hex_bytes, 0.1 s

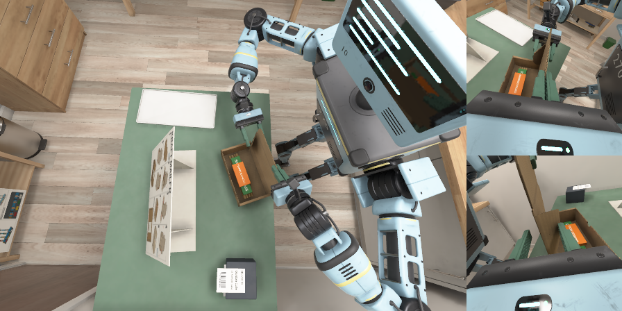R 130 781 288, 31 18 -93, -95 -1 -31, 54. L 179 678 155, -27 54 80, 95 1 32, 2. Base. Camera 1770, 5 96 28, 100 -5 0

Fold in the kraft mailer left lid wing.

80080080080080080082E7FC807807800800800FF5800800800
